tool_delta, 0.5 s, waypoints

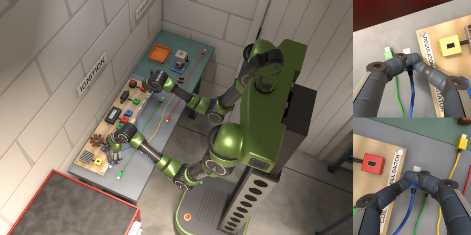R -38 1554 1208, 18 90 41, 98 -16 -7, 0, tips 0 -10 143, 12 -3 141, -12 18 147. L -237 1554 744, -17 90 -39, -73 15 66, 0, tips 0 9 143, 12 3 142, -12 -19 147. Base. Camera 1631, 5 84 55, 100 -6 0

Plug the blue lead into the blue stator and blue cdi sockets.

R434448419526431496499t500510496i500498499m500479491 L495527453476432503499t500490496i500502499m500519493 B500500500
